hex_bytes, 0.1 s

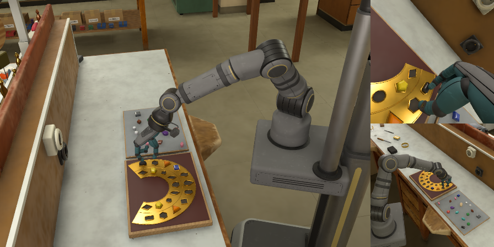R -140 768 914, 9 100 1, -98 9 -16, 16, tips 13 20 104, 13 59 105, 6 37 62. Base. Camera 808, -1 57 82, 100 3 0

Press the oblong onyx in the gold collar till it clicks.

79180D7EF7E98137BDE898018178007FE7EE7FC800800800800800800
